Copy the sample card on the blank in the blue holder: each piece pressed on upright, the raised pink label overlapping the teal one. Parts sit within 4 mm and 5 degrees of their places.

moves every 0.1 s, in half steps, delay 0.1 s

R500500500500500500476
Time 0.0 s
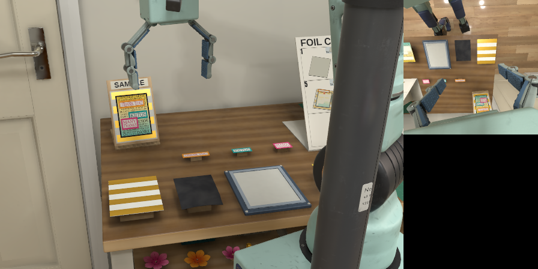C525 R484575463500600500410500457138e545491401

R495508497500502500500
R489520493500504500500
R477542486500508500500
R464566479500512500500
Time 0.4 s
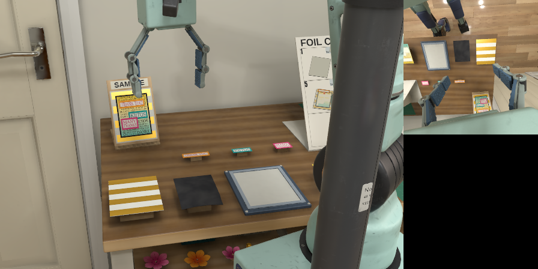C525 R481579462500600500408500460114e544492402

R455580473500514500500
R453588472500516500500
R452590470500516500500
R452590470502516500500
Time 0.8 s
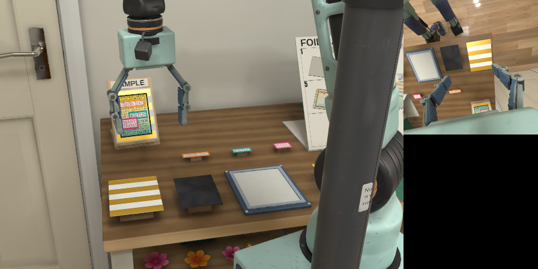C525 R471599456501600499404500472114e535494407

R458588476502514500500
R470590481500510502500
R482574490500506502500
R491554494
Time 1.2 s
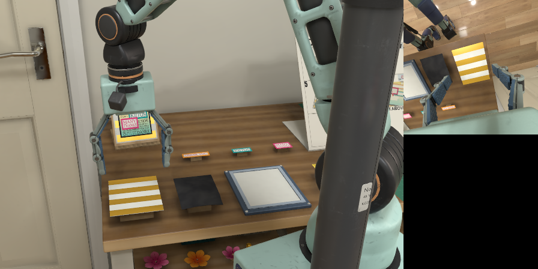C525 R464618451501600500402501480114e524498411

R498528500
R500512500
hold
R500502500
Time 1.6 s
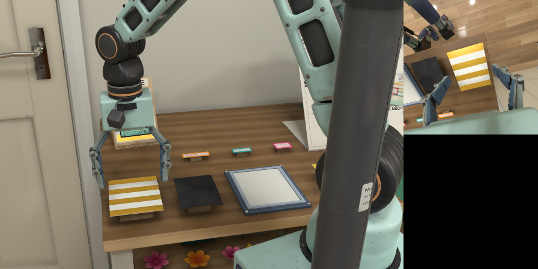C525 R464622451500600500402500480114e522499412

hold
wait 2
R502518500
R502534500
R502536500
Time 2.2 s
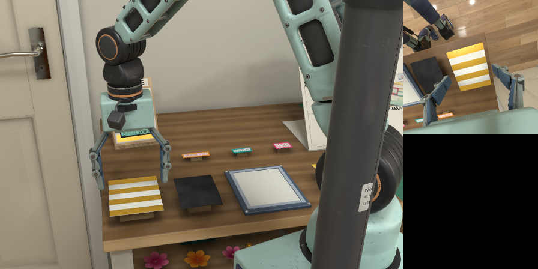C525 R464624451501600500402500480114e521500414

R500526500
R500516500
hold
R500500500
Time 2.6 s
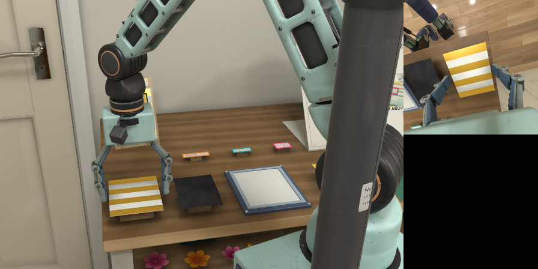C525 R464629451501600500402501480114e519502415

R500500500500500500486
hold
hold
hold
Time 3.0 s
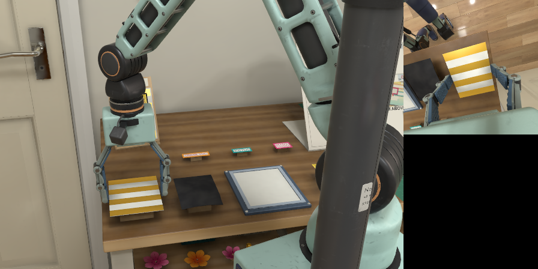C525 R464629451500600500402500480103e519502415

hold
hold
R500500500500500500496
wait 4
R502498500
R502494500
R500486500
R504480501
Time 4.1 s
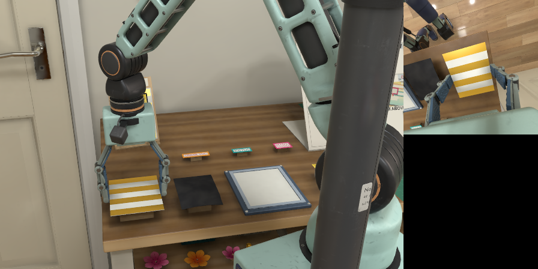C525 R464628451500600500402500480103e520501414

R527478506
R556480515
R579488521
R591496524
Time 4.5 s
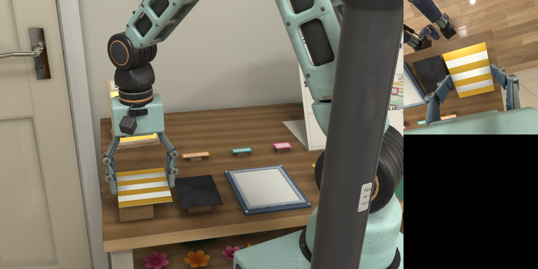C525 R472624454500600500402500480103e528497412

R597500525
R599500525
R597500525
R601500526
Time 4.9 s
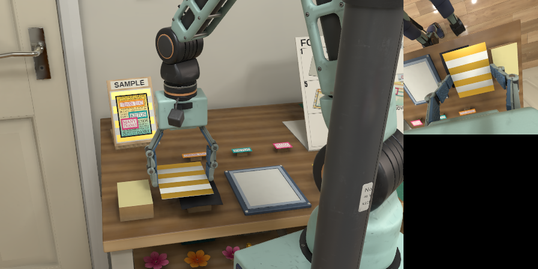C525 R494624459500600500402500480103e538494410

R599500525
R599500525
R599500525
R595502524
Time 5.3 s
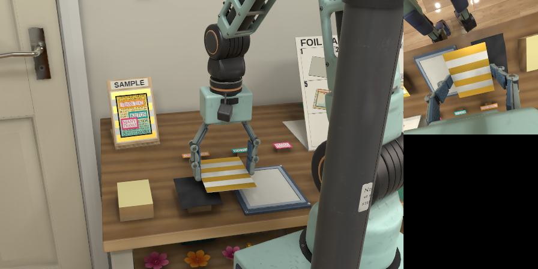C525 R516624465499600500402499480103e545493409

R589514523
R570526518
R543532510
R516530504
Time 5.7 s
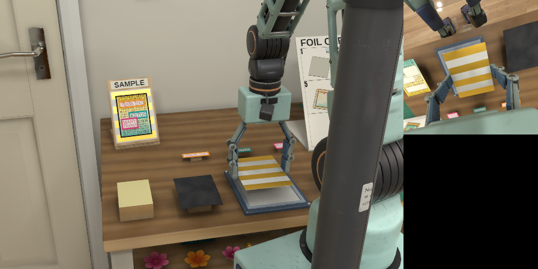C525 R533628470500600500402500480103e547493412

R502520500
R498510500
hold
hold
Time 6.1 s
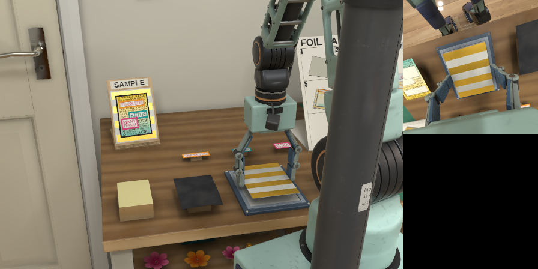C525 R534631470501600500402501480103e545494415

R500500500
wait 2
R500506500
R502512500500500502500
R502512500
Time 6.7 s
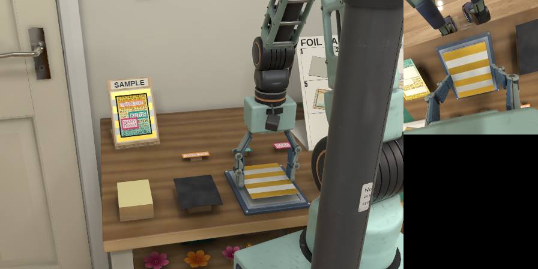C525 R534632470500600500402500480103e545494416

R500510500
hold
R500502500500500500510
R500502500500500500503
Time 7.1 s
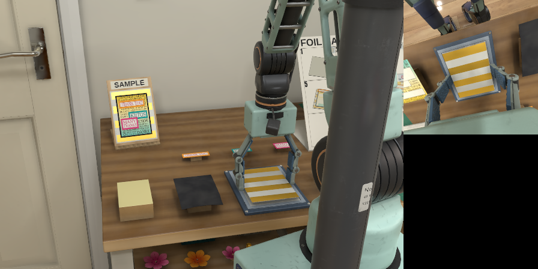C525 R534634470500600500402500480103e545495417

R500500500500500500506
R500490500
R502482500
R500486502
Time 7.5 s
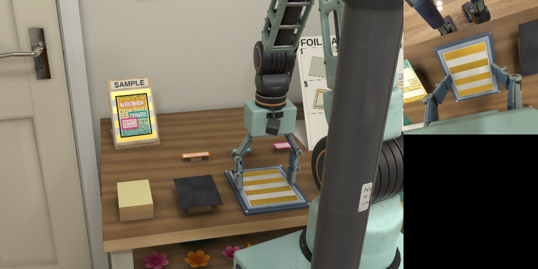C525 R534633470500600500402500480109e546494415

R500494502
hold
hold
hold
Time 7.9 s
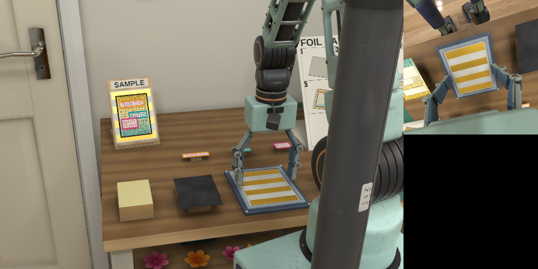C525 R534631470500600500402500480109e546494415

R500500500500500500460
R500500500500500500460
R500500500500500500460
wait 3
R500500500500500500463
hold
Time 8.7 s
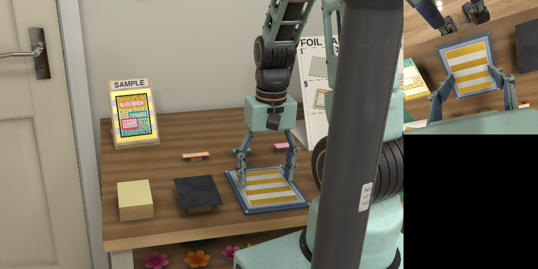C525 R534631470500600500402500480081e546494415

hold
hold
R500502500
R500508500
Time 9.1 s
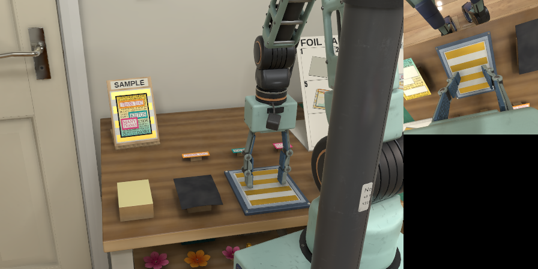C525 R534631470500600500402500480064e546494415

R500512500
R500512498
R500508498
hold
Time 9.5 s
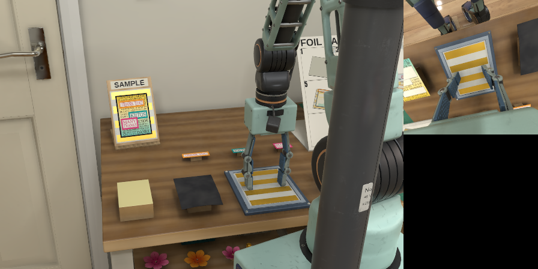C525 R534633470500600500402500480064e545494416

hold
R500496498
R499480498
R495452497
R488436491500500500530
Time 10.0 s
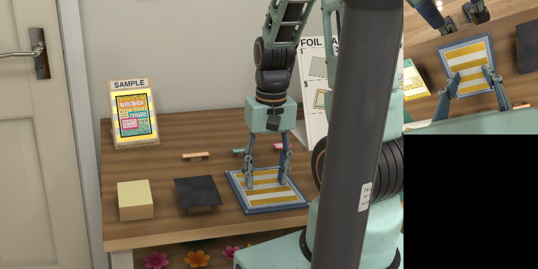C525 R534630470500600500402500480064e547493411

R463448475
R436472456
R422488447
R423496445
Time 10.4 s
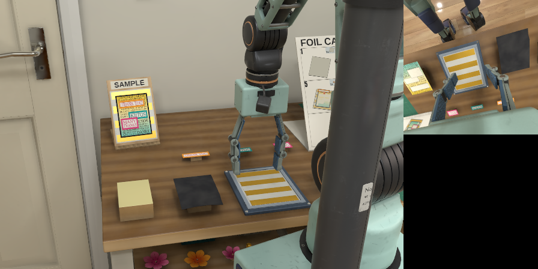C525 R524620463500600500402500480092e550491402

R423502445
R421502444
R424500447
R434500456
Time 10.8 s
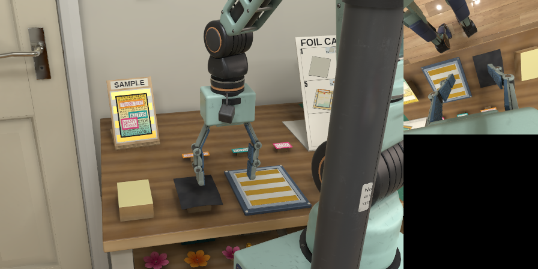C525 R507620450500600500402501480094e548491400

R456508469
R479518485
R493516494
R498508500
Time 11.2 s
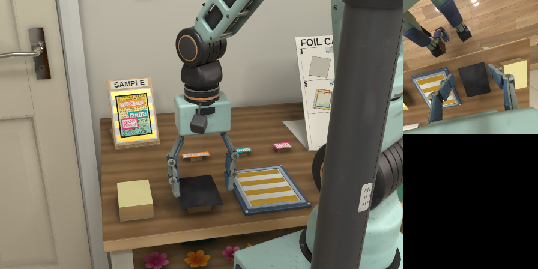C525 R499622445500600500402500480094e545492401

hold
hold
hold
hold
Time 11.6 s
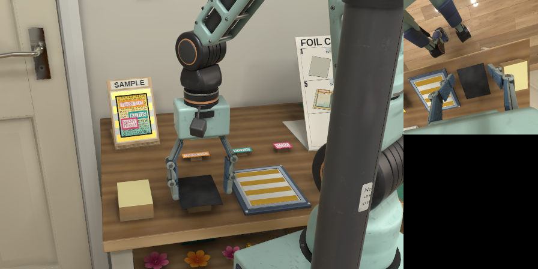C525 R499623445500600500402500480094e545492402

hold
R500516500
R500530500
R498530500
R498522500
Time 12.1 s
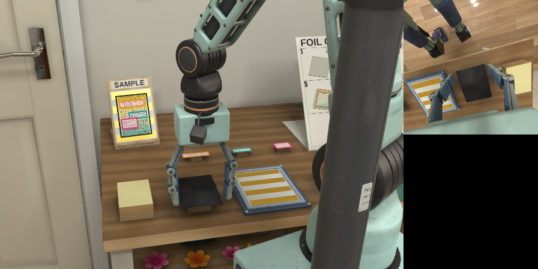C525 R498628445500600500402500480094e542492405

R500514498
hold
hold
R500500500500500500487
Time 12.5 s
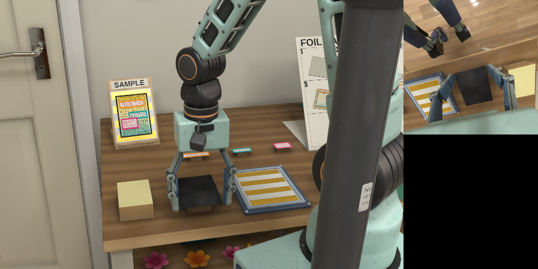C525 R498629444500600500402500480094e541493406

hold
hold
hold
hold
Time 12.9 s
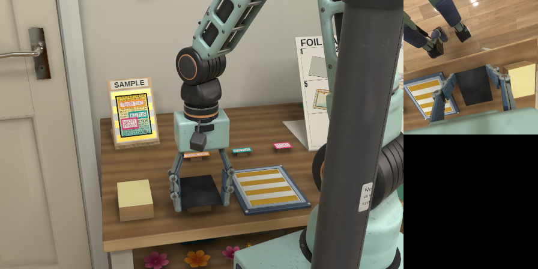C525 R498629444500600500402500480084e541493406

hold
R500504500
R500506500
R500508500
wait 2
R500502502496500499500
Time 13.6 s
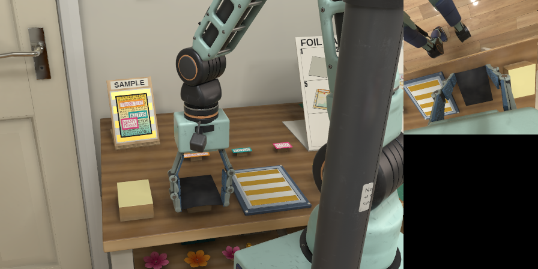C525 R498630444500600500402500480084e541493406

R500498502490500498500
R500498502484500496500
R500496502479500495500
R499496504473500494500
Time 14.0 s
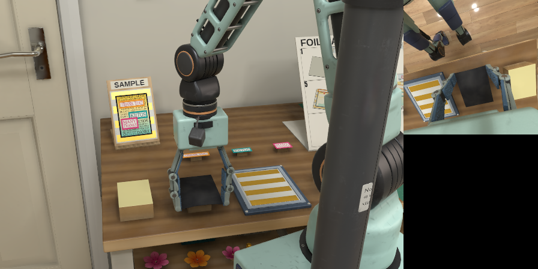C525 R498629445502599490402500480084e538494411

R499498504471500493500
R499498504473500494500
R499498504477500494500
R499498504481500495500e476520533
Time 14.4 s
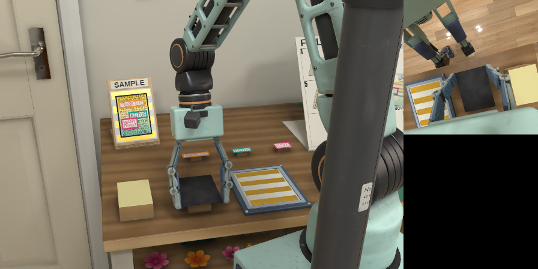C525 R498628445507594468402500480084e532499422

R499500504484500496500
R499500504492500498500
R500500502
hold
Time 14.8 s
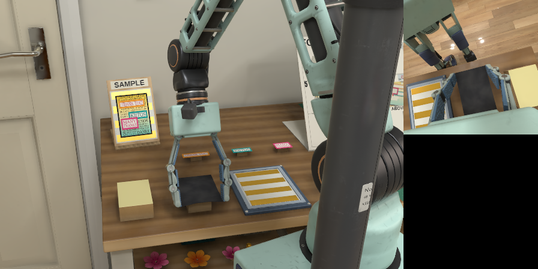C525 R498628446508590458402500479084e529501426

hold
R500498502
R500496500
R500492500
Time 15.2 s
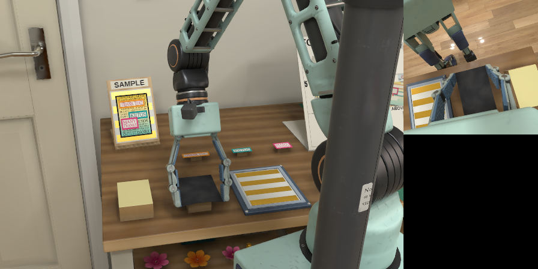C525 R498628446508591459402500479084e530501425

R500490502
R500486502
R500484502
R500484502
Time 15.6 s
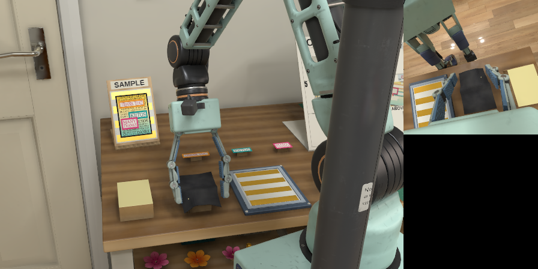C525 R498625446508591459402500479081e531500424

R501488504
hold
R500500500
hold
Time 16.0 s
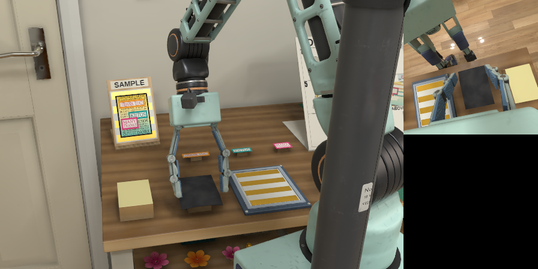C525 R498623447508591459402500480081e531500423

R500500500502500500512
R500500500506500501500
R500502498514500503500
R501506496521500505500
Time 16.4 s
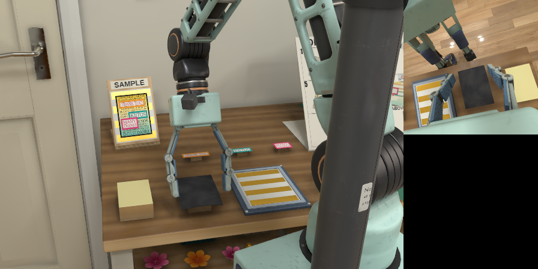C525 R498623446507593464402500479093e533498421

R501506494528500504500
R501506494530500505500
R499506496531500507500
R501506496531500507500
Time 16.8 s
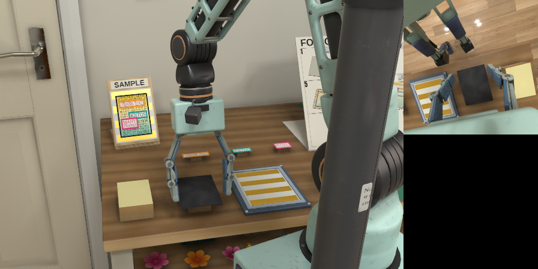C525 R498625445503599485402500480093e539494410

R501508496526500504500
R501510496518500502500
R500514498510500502500
R500518498
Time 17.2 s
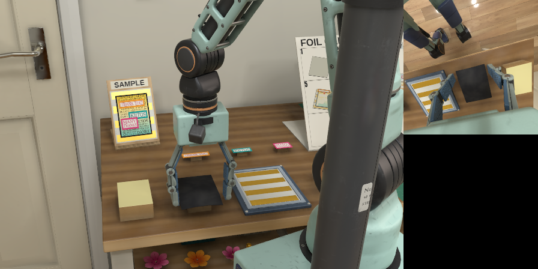C525 R498627445500600500402500480093e542492404

R500516500
hold
hold
R500500500500500500485
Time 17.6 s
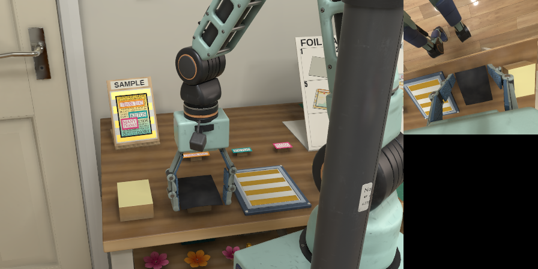C525 R498629445500600500402500480093e541493405

hold
hold
hold
hold
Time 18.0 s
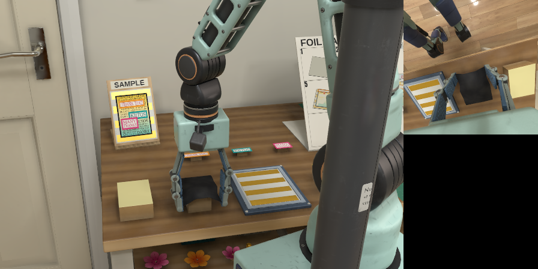C525 R498629445500600500402500480078e541493405

hold
R500494500
R500486502
R499478504
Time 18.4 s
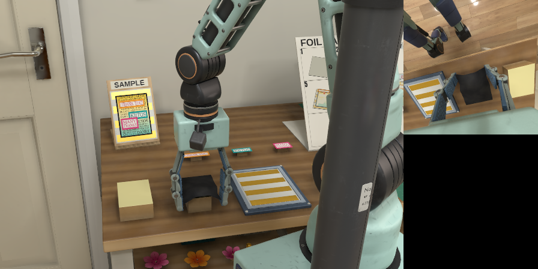C525 R498628445500600500402500480078e542492405

R499474506
R498472508
R498472510
R498478508
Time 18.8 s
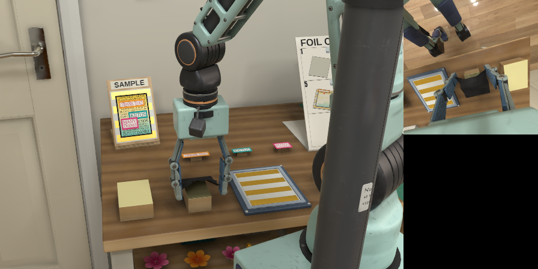C525 R498622446500600500402500480078e545492402

R499486506
R500494502
R500498500
hold
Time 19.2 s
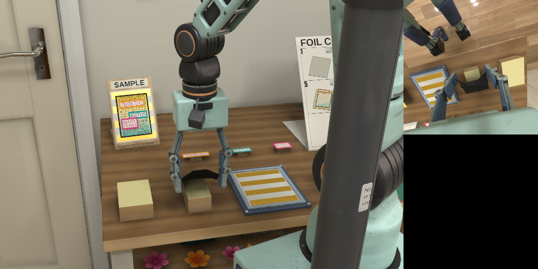C525 R498620447500600500402500480078e545491401

hold
R500508498
R501518496
R501528494
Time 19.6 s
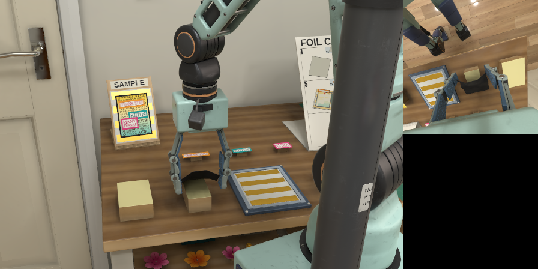C525 R498622447500600500402500480078e544492402

R501532494
R501528494
R501520494500500500510
R500510498
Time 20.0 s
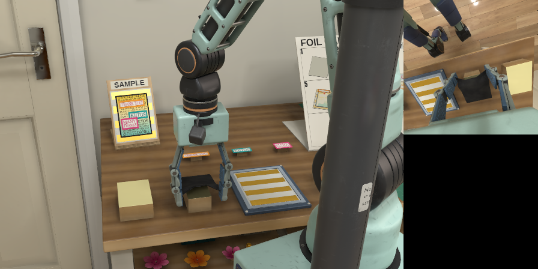C525 R498628445500600500402500480078e541493405

hold
R500500500
R500500500500500500507
hold
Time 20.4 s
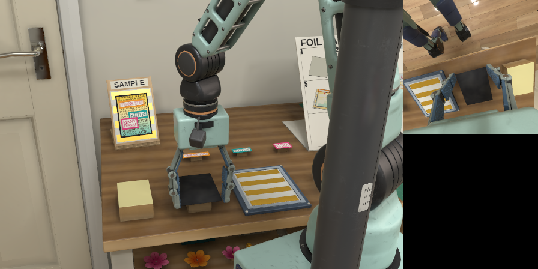C525 R498628445500600500402500480093e541493405

hold
hold
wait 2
R498500510500500500497
R495500521
